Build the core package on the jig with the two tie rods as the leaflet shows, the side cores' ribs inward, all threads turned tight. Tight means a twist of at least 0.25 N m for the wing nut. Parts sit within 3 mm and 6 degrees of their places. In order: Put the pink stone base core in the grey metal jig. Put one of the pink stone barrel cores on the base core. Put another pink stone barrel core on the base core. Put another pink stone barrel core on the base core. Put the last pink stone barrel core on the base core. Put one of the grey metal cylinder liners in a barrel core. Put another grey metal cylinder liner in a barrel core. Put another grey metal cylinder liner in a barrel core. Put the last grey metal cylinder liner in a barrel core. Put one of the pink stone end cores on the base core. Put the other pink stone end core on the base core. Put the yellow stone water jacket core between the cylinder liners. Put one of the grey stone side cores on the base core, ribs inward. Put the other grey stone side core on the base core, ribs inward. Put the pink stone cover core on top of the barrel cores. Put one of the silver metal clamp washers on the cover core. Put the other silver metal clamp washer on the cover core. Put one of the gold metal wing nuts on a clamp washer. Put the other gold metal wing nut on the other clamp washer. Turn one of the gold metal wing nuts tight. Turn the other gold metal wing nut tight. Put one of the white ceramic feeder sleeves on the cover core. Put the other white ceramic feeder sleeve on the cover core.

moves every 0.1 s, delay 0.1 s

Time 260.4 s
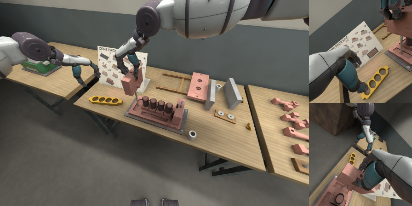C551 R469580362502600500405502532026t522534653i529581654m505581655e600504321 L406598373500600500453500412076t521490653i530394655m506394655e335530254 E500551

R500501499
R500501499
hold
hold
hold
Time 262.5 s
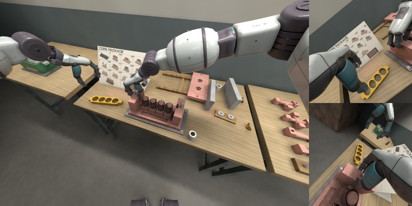C551 R469620362502600501405501531026t521534653i530581654m505581655e595522327 L406597374500600500453500412076t521490653i530394655m506394655e335530254 E500551

hold
hold
hold
R500502500t501515496i500491497m500495498 L501510500500498500500
Rt499500500i500499500m500499500 L501523501500494500500
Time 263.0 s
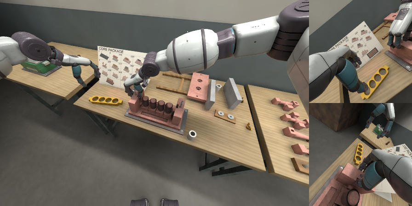C551 R469621362501600501405501531026t521534653i530581654m505581655e595522327 L406598374500600500453500412076t521490653i530394655m506394655e335530254 E500551

R500501500t500499500i500501500m500501500 L502540501499489500500
Rm500501500 L503552501500485500500e504508511
Rt500500499i500501500m500501500 L504559501500484500500e505509514
Ri500501500m500501500 L504558501500484500500e505512515
R501499500t500496500i500505500m500505500 L503552500500486500500e507515517
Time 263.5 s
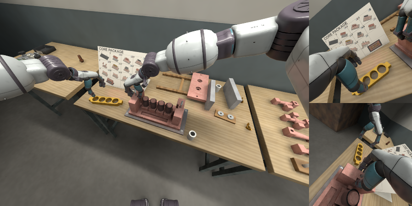C551 R469621362502600501405501531031t521532653i530583654m505583655e595522327 L408622374500600499474499403076t521490653i530394655m506394655e336534258 E500551

R500494501t500493500i500509500m500508499 L503541501501489500500
R500487500t500494500i500507500m500506499 L502527501
R500481499t500498500i500502500 L501518499
R500465500m501500500e505481495 L500507500
R501454500e507476493
